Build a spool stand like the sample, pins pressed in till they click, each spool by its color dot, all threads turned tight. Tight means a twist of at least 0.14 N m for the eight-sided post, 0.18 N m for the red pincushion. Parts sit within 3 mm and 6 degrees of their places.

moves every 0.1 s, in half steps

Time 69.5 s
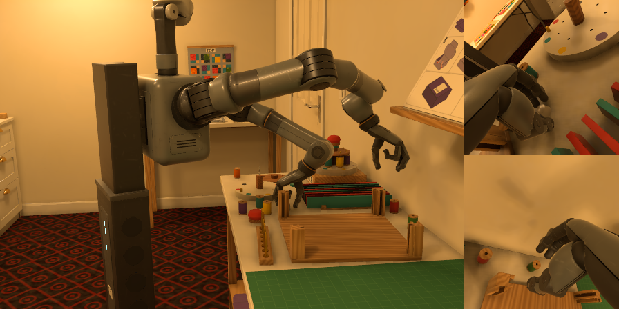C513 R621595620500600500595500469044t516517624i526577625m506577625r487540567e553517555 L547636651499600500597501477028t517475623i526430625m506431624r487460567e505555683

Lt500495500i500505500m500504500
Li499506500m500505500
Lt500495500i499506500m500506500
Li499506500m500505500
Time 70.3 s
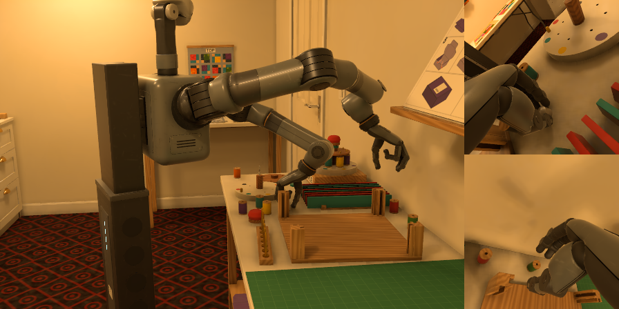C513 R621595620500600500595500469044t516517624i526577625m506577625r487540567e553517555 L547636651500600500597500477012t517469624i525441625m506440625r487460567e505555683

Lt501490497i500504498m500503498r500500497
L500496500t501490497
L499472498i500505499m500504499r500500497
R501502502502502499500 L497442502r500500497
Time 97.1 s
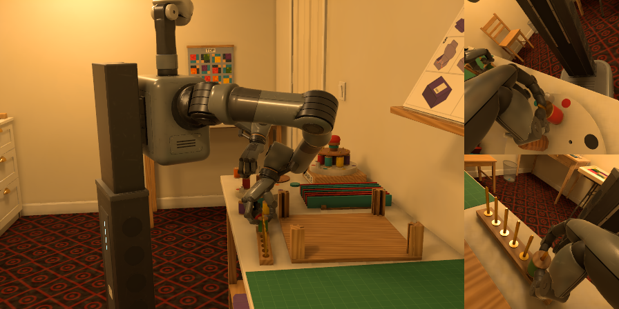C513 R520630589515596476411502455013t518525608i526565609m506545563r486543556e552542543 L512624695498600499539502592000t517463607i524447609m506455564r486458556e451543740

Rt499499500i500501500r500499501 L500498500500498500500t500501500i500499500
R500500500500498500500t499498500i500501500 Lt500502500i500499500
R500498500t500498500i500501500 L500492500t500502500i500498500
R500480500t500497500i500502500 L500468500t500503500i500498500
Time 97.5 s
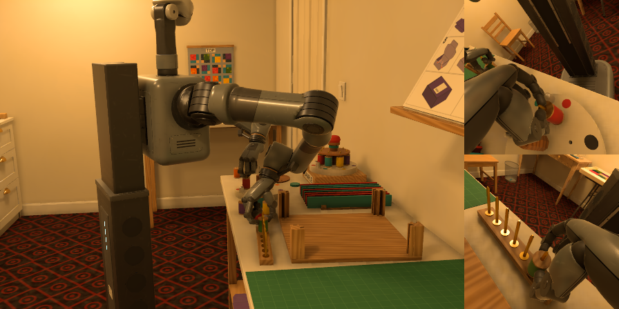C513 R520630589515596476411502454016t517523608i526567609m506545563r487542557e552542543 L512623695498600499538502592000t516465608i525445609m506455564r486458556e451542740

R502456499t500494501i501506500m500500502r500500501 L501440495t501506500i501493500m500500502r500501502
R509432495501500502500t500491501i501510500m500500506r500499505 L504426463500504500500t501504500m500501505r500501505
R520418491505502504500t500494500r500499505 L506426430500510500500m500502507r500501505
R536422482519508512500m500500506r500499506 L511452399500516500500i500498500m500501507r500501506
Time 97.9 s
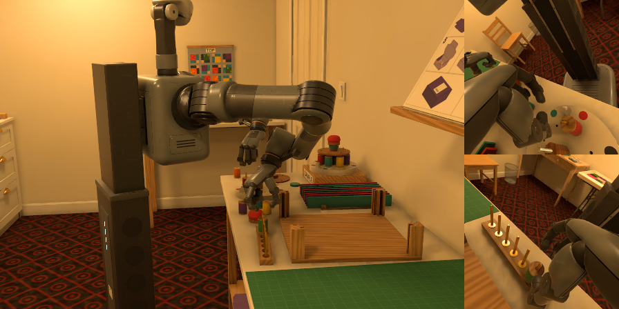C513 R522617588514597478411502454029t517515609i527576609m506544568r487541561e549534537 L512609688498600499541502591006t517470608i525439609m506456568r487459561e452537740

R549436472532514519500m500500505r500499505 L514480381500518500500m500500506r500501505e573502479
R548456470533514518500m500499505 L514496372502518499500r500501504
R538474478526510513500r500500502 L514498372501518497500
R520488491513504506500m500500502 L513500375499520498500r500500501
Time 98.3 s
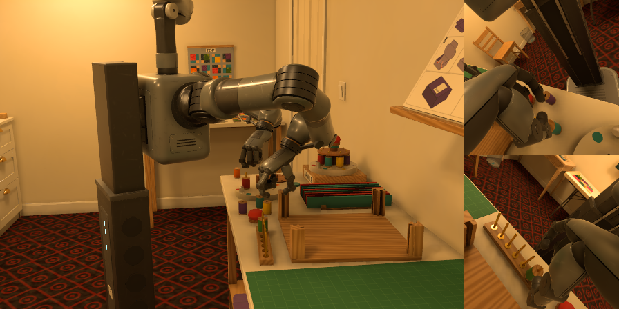C513 R531606583501600499407500462029t517515608i527578609m506543574r487540566e536525521 L516606661498600500553501585006t517470607i525438609m506456574r487460566e469539734

L514500376499520498500m500500501r500500501
R501500502 L514498376499518498500
L512498380499516498500
L509498400499514498500
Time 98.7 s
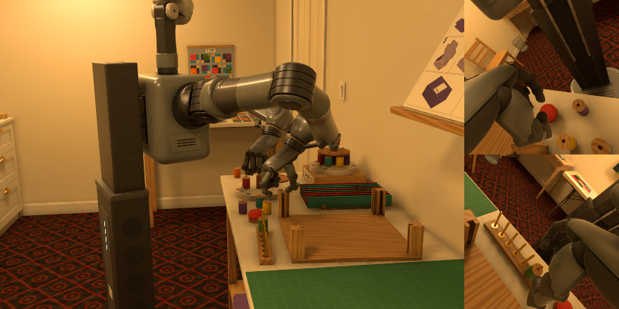C513 R532606583500600500407500462030t517515608i527578609m506544575r487540566e535524520 L519606635499600500565501576006t517470607i525438609m506456575r487460567e489542719

L506498427499510498500
L502500464499506498500
hold
L499500503499500498500
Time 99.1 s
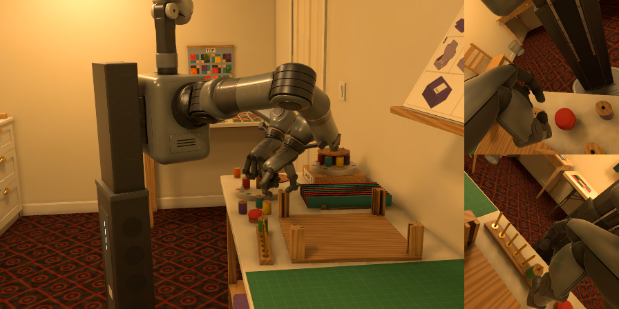C513 R532606583500600500407500462030t517515608i527578609m506544575r487540566e535524520 L520606625499600500569500573006t517470607i525438609m506456575r487460567e495543711

hold
hold
hold
R499500498
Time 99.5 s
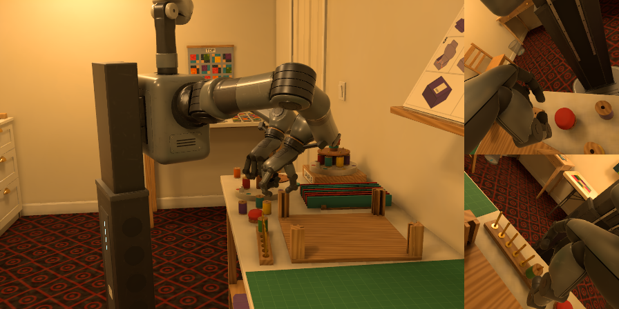C513 R532606583500600500407500462030t517515608i527578609m506544575r487540566e535524520 L520606625500600500568500573006t517470607i525438609m506456575r487460567e495543712

R497500499
R497500499
hold
hold
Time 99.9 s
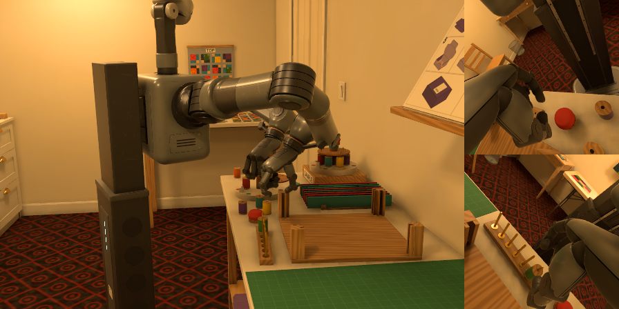C513 R531606583500600500407500462030t517515608i527578609m506544575r487540566e535524520 L520606625500600500568500573006t517470607i525438609m506456575r487460567e495543712

B500500496
B500500484
B500500465
R498500497 L501500497 B500500447
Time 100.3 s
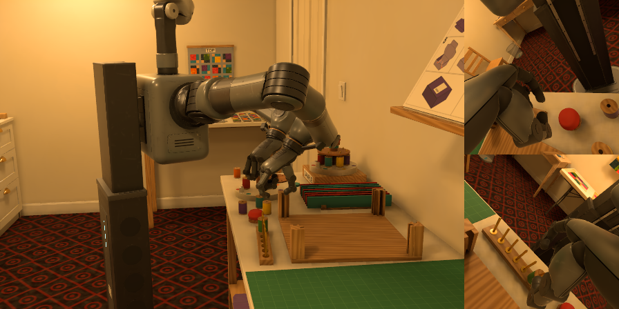C513 R529606578500600500405500468030t517515608i527578609m506544575r487540566e531524516 L521606620500600500573500568006t517470607i525438609m506456575r487460567e499543709

R499500494 B500500436
B500500432
R499500498500502500500 L499498498 B500500433
B500500439
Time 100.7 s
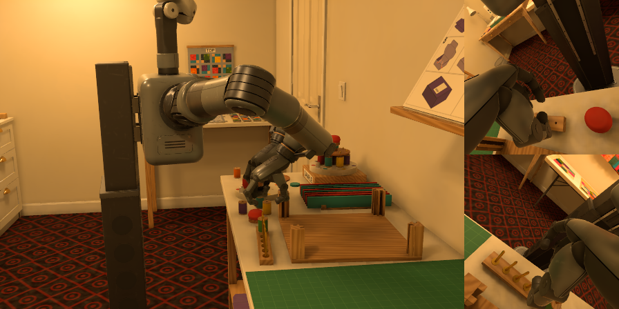C513 R521606560500600500401500489030t517515608i527578609m506544575r487540566e510524500 L521606603500600500585500553006t517470607i525438609m506456575r487460567e517543696

R499500503500500500500 B500500451
B500500467
B500500485
R502498503 L500500504
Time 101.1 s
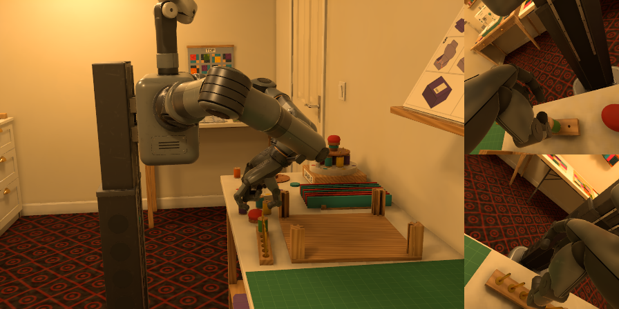C513 R516606553500600500400500497030t517515608i527578609m506544575r487540566e498524493 L520606596500600500589500545006t517470607i525438609m506456575r487460567e526543687

hold
hold
hold
hold
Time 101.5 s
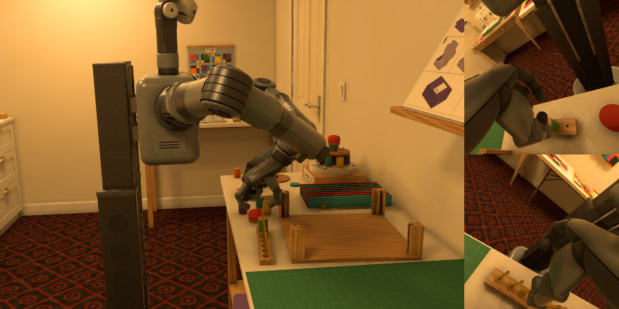C513 R517606554500600500400500496030t517515608i527578609m506544575r487540566e499524493 L520606597500600500589500546006t517470607i525438609m506456575r487460567e526543688

hold
hold
L500512488499500503500
L501528474497500506500
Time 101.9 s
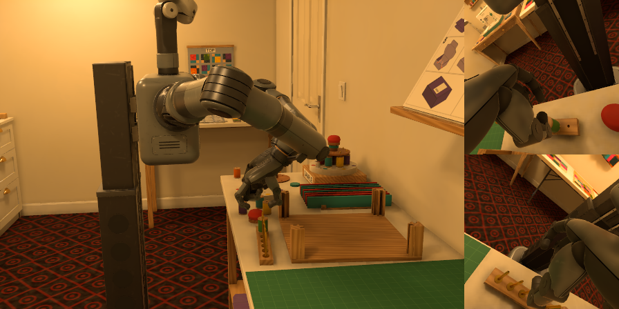C513 R517606554500600500400500496030t517515608i527578609m506544575r487540566e499524494 L520608596499600500589501546006t517470607i525438609m506456575r487460567e526544687

L502542460496500509500
L504548454494500510500
L504542459493500508500
L502530471494500506500
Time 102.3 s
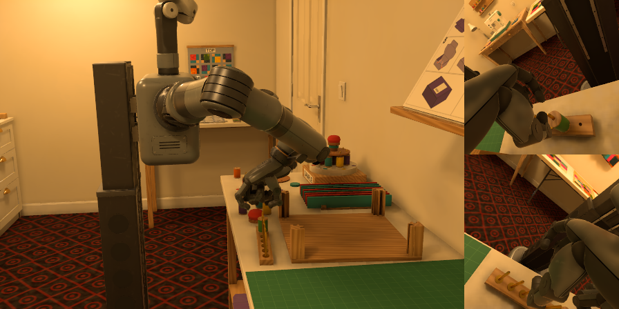C513 R517606554500600500400500496030t517515608i527578609m506544575r487540566e499524493 L521617586491600496589510545006t517470607i525438609m506456575r487460567e527552678

L501516486
hold
hold
hold
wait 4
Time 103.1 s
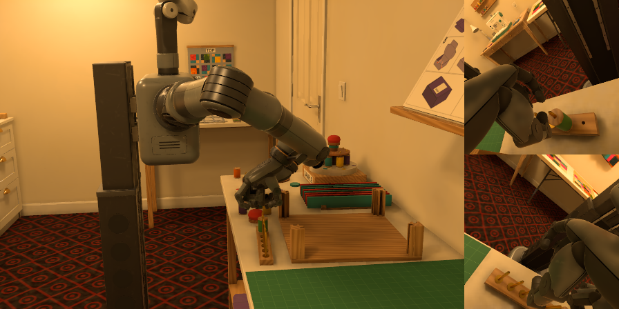C513 R517606554500600500400500496030t517515608i527578609m506544575r487540566e499524493 L521618585491599495589510545006t517470607i525438609m506456575r487460567e526554676

L499514503
L500528504
L499534503501500502500
L501528502
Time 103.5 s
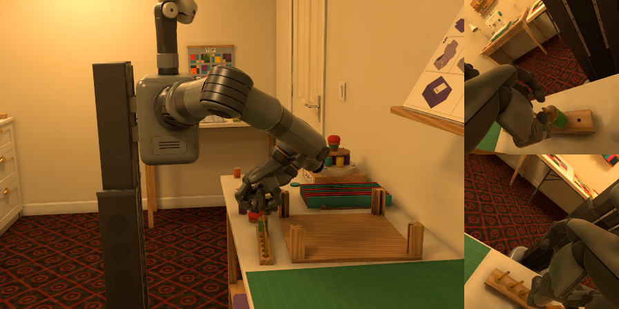C513 R517606554500600500400500496030t517515608i527578609m506544575r487540566e499524493 L521623586491599495589511545006t517470607i525438609m506456575r487460567e526556676

L500518500
hold
hold
hold
Lt500495500i500505500
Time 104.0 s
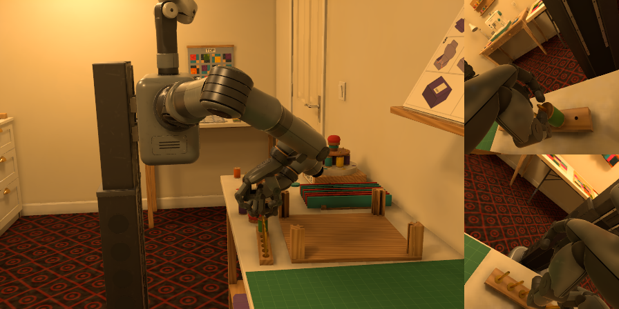C513 R517606554500600500400500496030t517515608i527578609m506544575r487540566e499524493 L521625586490599495589511545006t517470607i525438609m506456575r487460567e525558675

hold
Li500505500
Lt500497500i500505500
Li500505500
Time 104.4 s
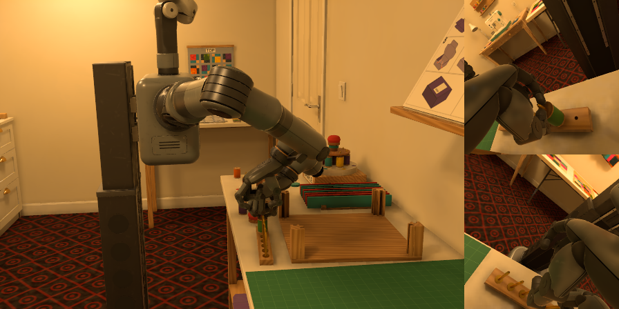C513 R517606554500600500400500496030t517515608i527578609m506544575r487540566e499524493 L521625586490599495589511545000t517465608i525443609m506456575r487460567e525558675

Lt500497500i500505500
Lt500500499i500501499
Lt501498498i500502498m500500498r500500499
Lt501496497i500504496m500500497r500500497
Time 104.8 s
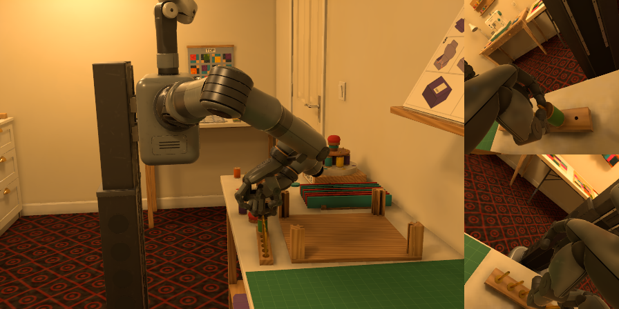C513 R517606554500600500400500496030t517515608i527578609m506544575r487540566e499524493 L521625586490599495589511545000t517465607i525446609m506456575r487460567e525558675

Lt501495498i500505497m500500497
L498500501t501494498m500500497r500500497
L498502501m500500497r500500497
Li499505498m500500497r500500497
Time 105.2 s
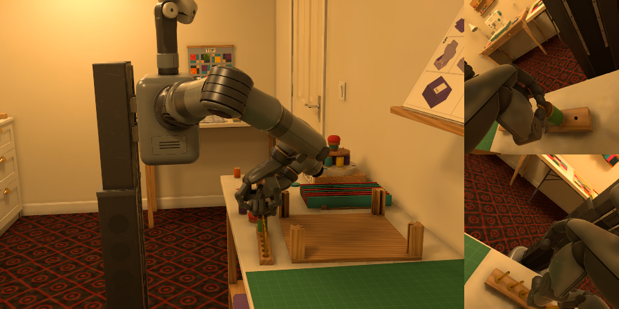C513 R517606554500600500400500496030t517515608i527578609m506544575r487540566e499524493 L521625586490599495589511545000t517464607i524447608m506456571r487460563e525558675

Lm500500497r500500497
L500492500m500500497r500500497
L501474502
L501464518500504500500m500500497r500499498
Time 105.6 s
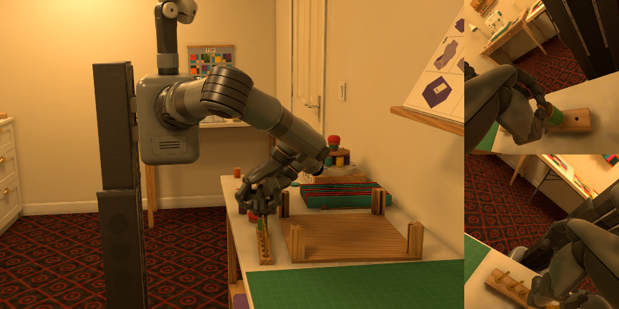C513 R517606554500600500400500496030t517515608i527578609m506544575r487540566e499524493 L521623586490599495589511545000t517464607i524447609m506456567r487460559e526556676

L500468548500514500500
R497502515 L503474581500522500500
R494510542 L504474606500530500500m500499498r500499499
R493518576500502500500 L505472622500534500500
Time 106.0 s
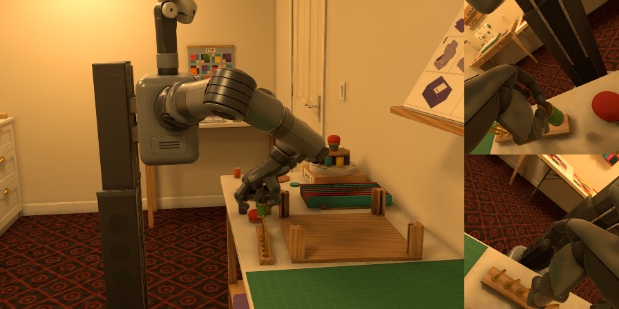C513 R516607558500600500400500497030t517515608i527578609m506544575r487540566e502526495 L521617602491599496594510531000t517464607i524447609m506456564r487459558e525551687

R491524600 L506470626501536502500
R489526613500504500500 L505470624501536502500
R487528618e592546576 L505470624501536502500
R486530619502504499500e586544584 L504470623501536502500r500499499
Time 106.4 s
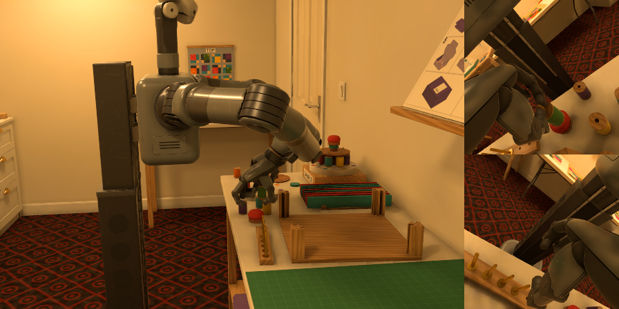C513 R514612581500600499400500499030t517515608i527578609m506544575r487540566e521535507 L522610628490599498599510506000t517464607i524447609m506455563r487458557e519544702

R487530621502504499500 L505470624501536502500
R486528619502504499500 L505470624503536501500
R487528621502504499500 L505470624503536501500
R487528621502504499500 L504470623501536502500
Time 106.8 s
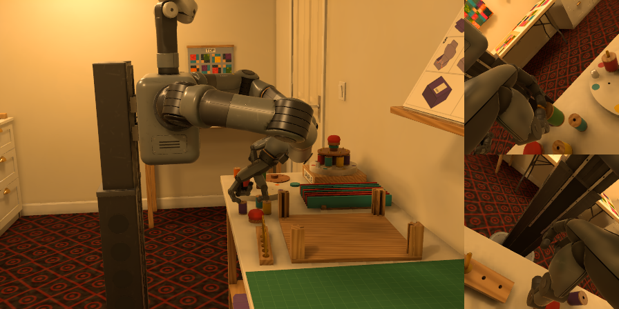C513 R511619606500600499400500501030t517515608i527578609m506544575r487540566e535545528 L523604655490600501598510480000t517464607i524447609m506455563r486457556e510535716

R488530620 L503470625501536502500e446444547
R487528618502504499500 L504470627503536501500e444428539
R488528615 L505470624503536501500e439430535
R490524603502504499500 L504468623503536501500e436438530
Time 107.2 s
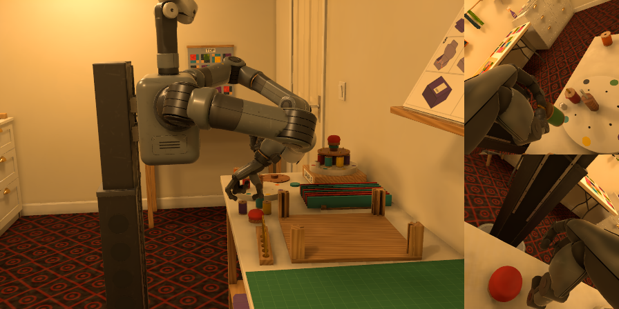C513 R508625632500600499400500504030t517515608i527578609m506544575r487540566e540554553 L524598681491599504589510455000t517464607i524447609m506455563r486457556e498522725

R491520581 L505468624501536502500e428454532
R495512551 L504490615501534502500e437476527
R499506522 L503524602503530501500e451498524
L502562571503520501500e482514513
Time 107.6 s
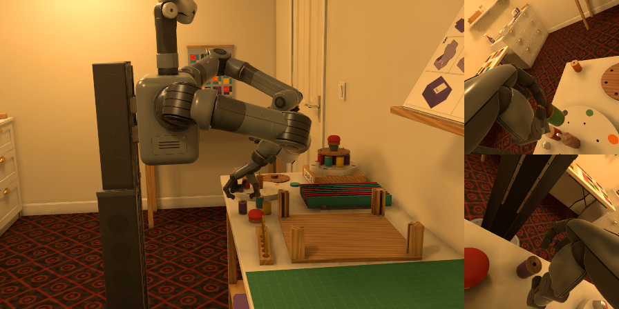C513 R506628644500600499400500505030t517515608i527578609m506544575r487540566e540557564 L524596706491599506576510436000t517464607i524447609m506455563r486457556e484517731

L501596534502510499500e516528500
L503602510e536532491
L501578502e530530492
L500546500
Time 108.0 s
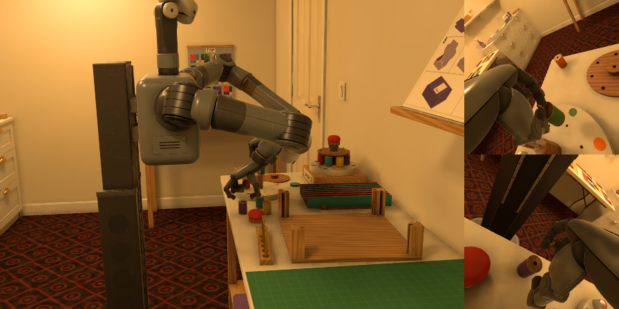C513 R507628644500600500400500505030t517515608i527578609m506544575r487540566e540557564 L525615710491599507573511432000t517464607i524447609m506455563r486457556e489523730

L498518501
hold
hold
hold
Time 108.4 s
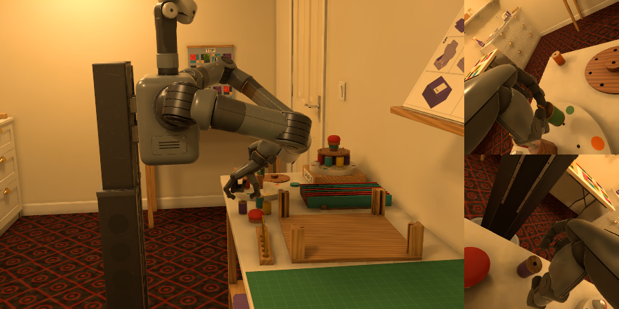C513 R506628644500600500400500505030t517515608i527578609m506544575r487540566e540557564 L524618710492599507573511432000t517464607i524447609m506455563r486457556e490524730

hold
hold
L499500498
L501500497
hold
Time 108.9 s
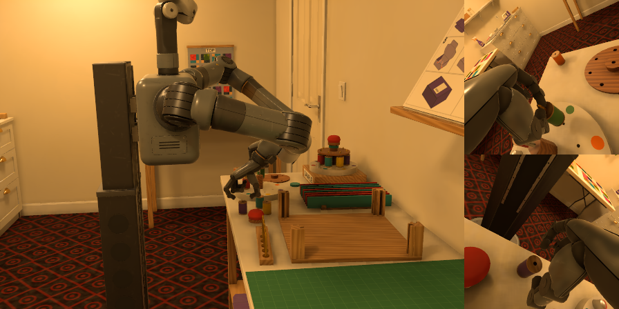C513 R506628644500600500400500505030t517515608i527578609m506544575r487540566e540557564 L525618710492599507573511432000t517464607i524447609m506455563r486457556e490524730

hold
hold
R498514497 L497500499499500498500
R497526495 L496502498498500497500
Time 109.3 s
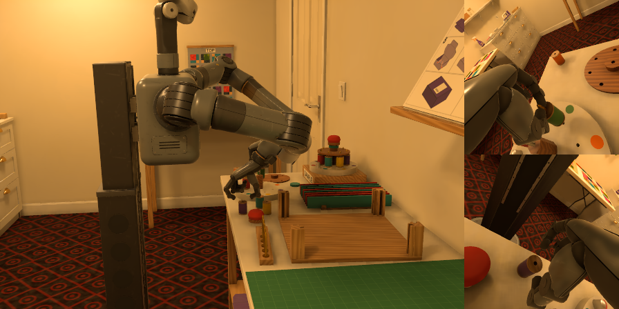C513 R506629643500600500400500505030t517515608i527578609m506544575r487540566e539557564 L525618710492599507573510432000t517464607i524447609m506455563r486457556e490524730

R498530497 L497502499498500497500
R499526498 L497502499498500497500
R499516498 L496504500498500497500
L496506500498500497500
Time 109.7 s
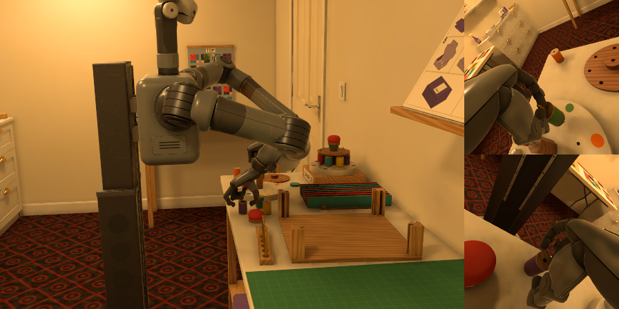C513 R506634643500600500400500505030t517515608i527578609m506544575r487540566e539560564 L524619710495600505573507432000t517464607i524447609m506455563r486457556e488524731

L497512499
L500516500
L500516500
L500516500
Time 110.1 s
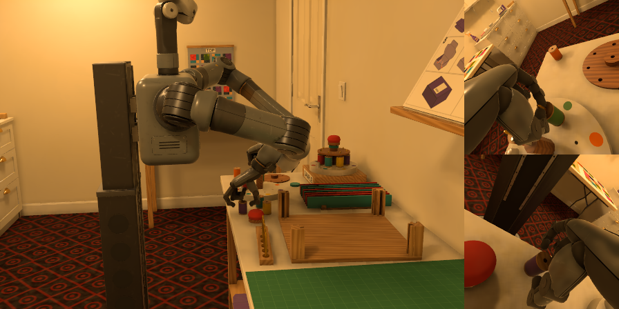C513 R506634643500600500400500505030t517515608i527578609m506544575r487540566e539560564 L524622710496600505573506432000t517464607i524447609m506455563r486457556e489525731

hold
hold
hold
Rt500504499i499496499
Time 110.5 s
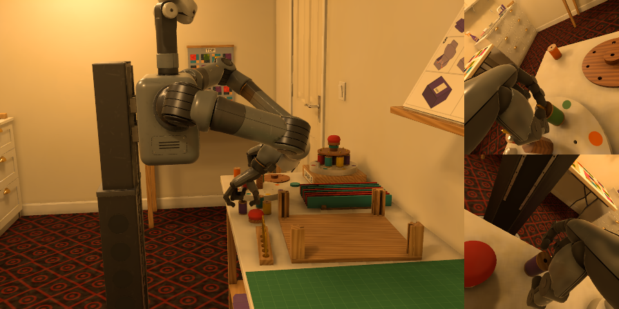C513 R506634643500600500400500505030t517515608i527578609m506544575r487540566e539560564 L524623710496600505573506432000t517464607i524447609m506455563r486457556e489525731

hold
Rt500505500i499495500 L500502500
Rt500504500i499495500
hold
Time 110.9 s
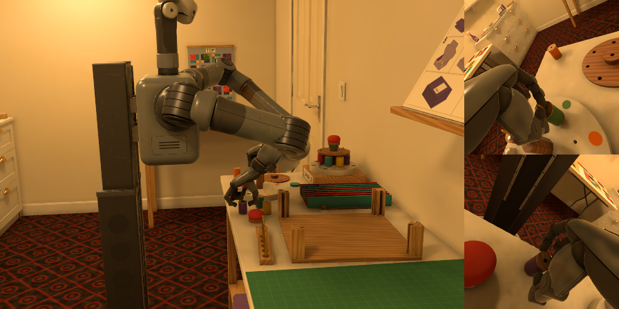C513 R506634643500600500400500505021t517520608i526571609m506544575r487540566e539560564 L524623710496600505573506432000t517464607i524447609m506455563r486457556e489525731

Rt500503500i499495500
Ri499495500
Rt500502500i499495500
Rt500503500i499495500
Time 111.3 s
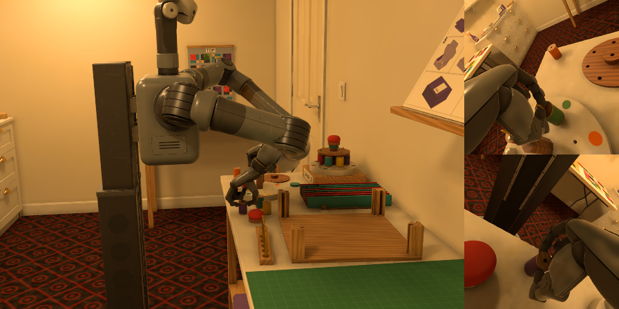C513 R506634643500600500400500505015t517523608i526566609m506544575r487540566e539560564 L524623710496600505573506432000t517464607i524447609m506455563r486457556e489525731

Rt500499500i500499500
Rt501502499i500498499m500500499r500500499
Rt501504498i500496498m500500497r500500497
Rt501506498
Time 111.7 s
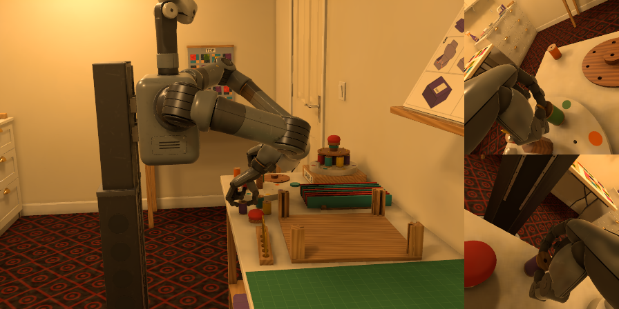C513 R506634643500600500400500505014t518524607i526565609m506544573r487540564e539560564 L524623710496600505573506432000t517464607i524447609m506455563r486457556e489525731

Rm500500497r500500497
R500486500t500505499i499493498m500500497r500500497 L500504500
R501458502i499492497m500500497r500500497 L500510500
R504432486500498500500m500500497r500500497 L500514500
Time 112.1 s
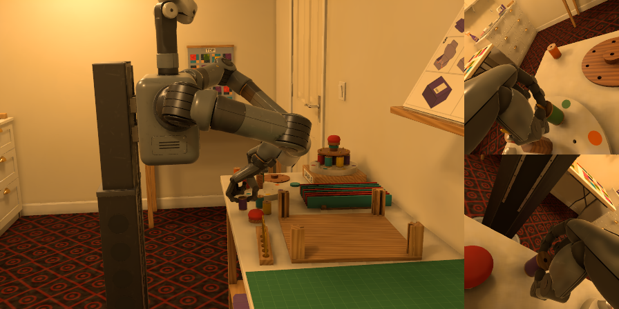C513 R506628643500600500400500505013t517525608i526565609m506544569r487540561e539558564 L524623710496600505573506432000t517464607i524447609m506455563r486457556e489526731

R507418459500494500500 L501516502
R510428430500488500500m500500497r500501497 L501518502
R513452402498478501500 L500520500
R517474386498474501500m500500497 L498516501t503495499i500506497
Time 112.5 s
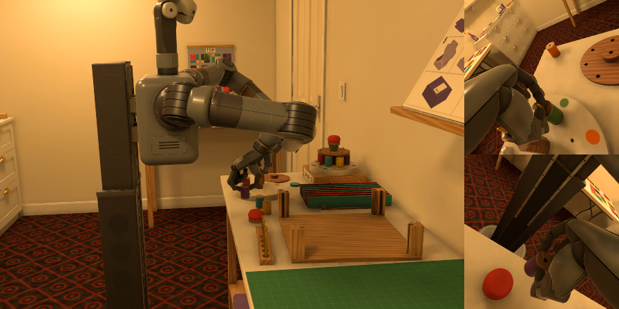C513 R508615626501600500400501493013t517525608i526565609m506544566r487541558e541549551 L524625710497600505573506432000t517463606i525447608m506455563r486457556e490527731

R519484381499472503500m500500497r500501499 Lt502495499
R518486383499474503500
R518486383498474501500
R517486382497474502500 L498516501
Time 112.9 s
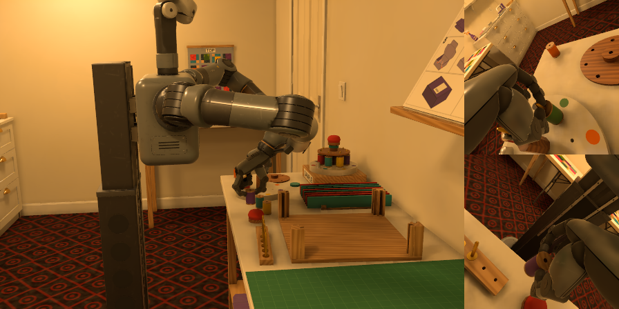C513 R512612600500600501403501474013t517525608i526565609m506544564r487542557e536542530 L524625710497600505573506432000t517463606i525447608m506455563r486457556e490527731

R519484381497474502500e457458414
R519484381498474501500e447454415
R518484383498474501500
R518484383498474501500
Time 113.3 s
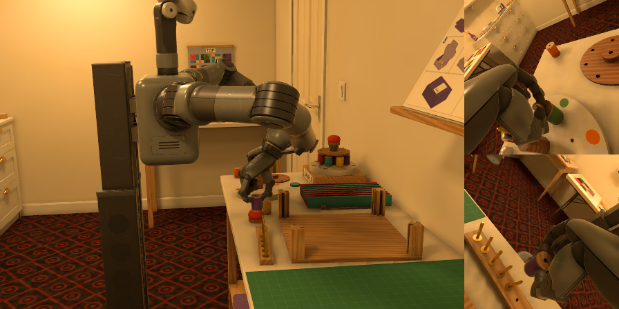C513 R516608575500600501410501457013t517525608i526565609m506544564r487542557e525533512 L524625710497600505573506432000t517463606i525447608m506455563r486457556e490527731

R520484382497474502500
R518486383497476502500
R517490389498476501500
R513506414498480501500
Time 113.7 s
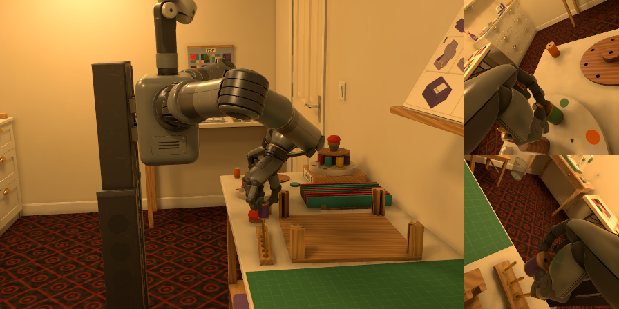C513 R519606553500600501418500443013t517525608i526565609m506544564r487542557e507526498 L524625710497600505573506432000t517463606i525447608m506455563r486457556e490527731

R508526454
R505530485
R504518500 L499516503
hold
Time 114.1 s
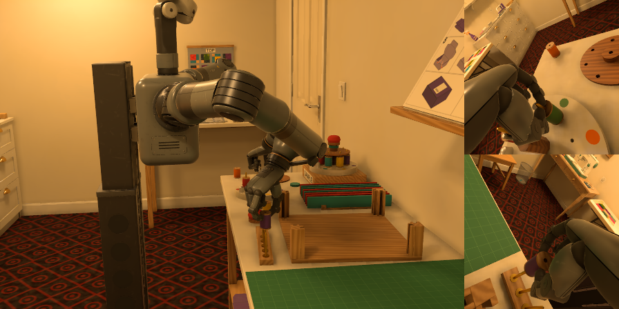C513 R520610547499600501420500440013t517525608i526565609m506544564r487542557e505526496 L524625710497600505573506432000t517463606i525447608m506455563r486457556e490527731

hold
R501500502 L498516501
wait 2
R505500504
hold
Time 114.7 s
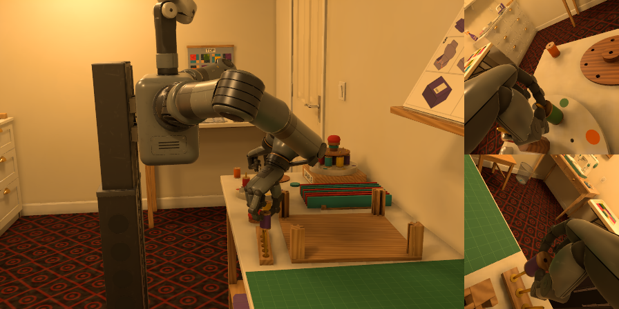C513 R520610547499600500420499440013t517525608i526565609m506544564r487542557e505526496 L524625710497600505573506432000t517463606i525447608m506455563r486457556e490527731

hold
hold
L499518503
L499522503
hold
